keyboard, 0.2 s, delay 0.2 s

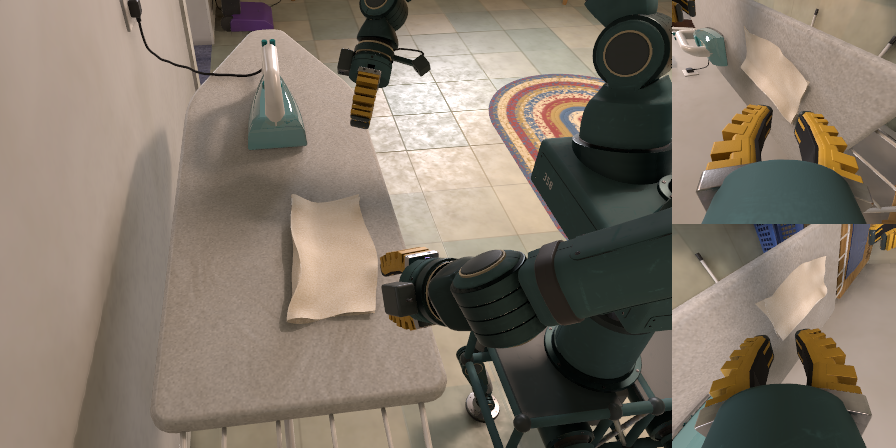R 44 510 821, -21 67 -71, -3 -73 -68, 27. L 78 512 445, -35 67 65, 16 73 -67, 28. Camera 1514, 0 68 73, 100 0 0

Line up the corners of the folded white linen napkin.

R> a2 f4 s8 k1 e6 l5 x25 L> x2
